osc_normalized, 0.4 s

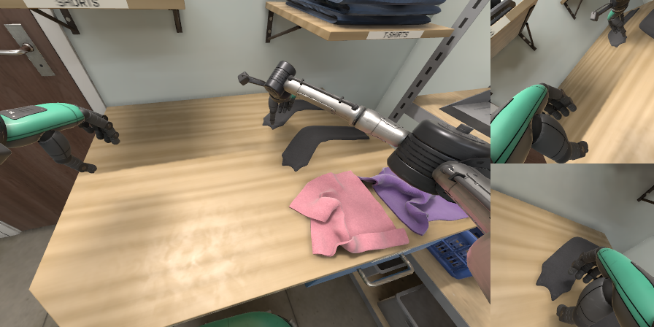R 717 -257 864, 12 -8 -99, 85 -52 14, 51, tips 15 14 124, 21 79 125, 4 80 125, -13 80 122, -27 82 110. L 479 191 973, 23 -13 -96, -85 45 -26, 51, tips 15 -14 125, 21 -80 126, 4 -80 126, -13 -80 122, -28 -82 110. Base. Head -12 36. Camera 170 -18 1232, 66 -17 -73, -20 -98 4

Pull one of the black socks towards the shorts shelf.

[0.207, -0.058, -0.140, 0.063, 0.108, -0.038, -0.07, 0.000, 0.000, 0.000, 0.000, 0.000, 0.000, 0.000, 0.000, 0.000, 0.000, 0.000, 0.000, 0.000, 0.000, 0.000, 0.000, 0.000, 0.000, 0.000, 0.000, 0.000, -0.07, 0.000, 0.000, 0.000, 0.000, 0.000, 0.000, 0.000, 0.000, 0.000, 0.000, 0.000, 0.000, 0.000, 0.000, 0.000, 0.000, 0.000, 0.000, 0.000, 0.000]
